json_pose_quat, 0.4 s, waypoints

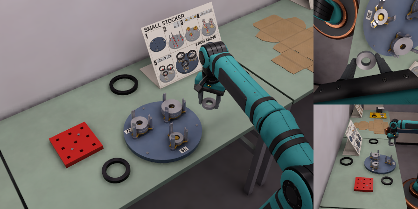R 455 20 984, 0 -1 -100, 63 78 -1, 55. Camera -428 429 1899, 70 -16 -69, -24 -97 -2
{"arm": {"position": [0.455, 0.020, 0.984], "rotation": [0.002, 0.335, 0.942, -0.006], "gripper": 0.055}}

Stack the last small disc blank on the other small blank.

{"arm": {"position": [0.426, 0.149, 0.973], "rotation": [-0.001, 0.335, 0.942, 0.000], "gripper": 0.045}}
